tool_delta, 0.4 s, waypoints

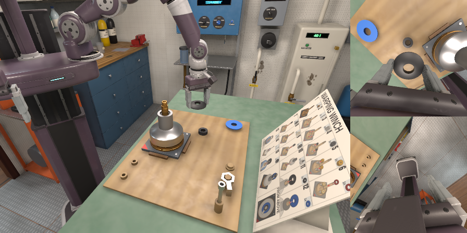R -438 256 401, 0 100 0, -87 0 -50, 94. L 84 399 742, 1 100 0, -94 1 -35, 73. Base. Camera 548, -2 53 85, 100 3 0

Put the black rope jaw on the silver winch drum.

R500500500500500500500 L525603407499500502490 B500500500
